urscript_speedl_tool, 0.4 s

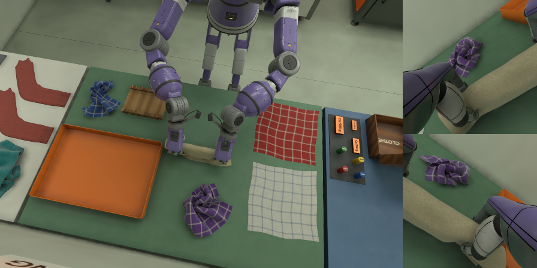R -74 935 305, 3 100 -1, -19 -1 -98, 4, tips 14 29 123, 21 51 126, 5 43 124, -12 45 121. L 89 934 273, -3 100 0, 19 1 98, 4, tips 14 -27 123, 21 -48 125, 4 -43 123, -12 -47 121. Base. Camera 971, 2 93 38, 100 -2 0

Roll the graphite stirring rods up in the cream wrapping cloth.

speedl(in_tool([-0.002, -0.042, 0.024, 0.04, 0.01, -0.01]), a=5) # right
rq_move(255) # right
set_thumb([0.000, 0.000, 0.000]) # right
set_index([0.000, 0.000, 0.000]) # right
set_middle([0.000, 0.000, 0.000]) # right
set_ring([0.000, 0.000, 0.000]) # right
speedl(in_tool([0.001, 0.043, 0.023, -0.03, 0.01, 0.00]), a=5) # left
rq_move(255) # left
set_thumb([0.000, 0.000, 0.000]) # left
set_index([0.000, 0.000, 0.000]) # left
set_middle([0.000, 0.000, 0.000]) # left
set_ring([0.000, 0.000, 0.000]) # left
set_base([0.000, 0.000, 0.000])
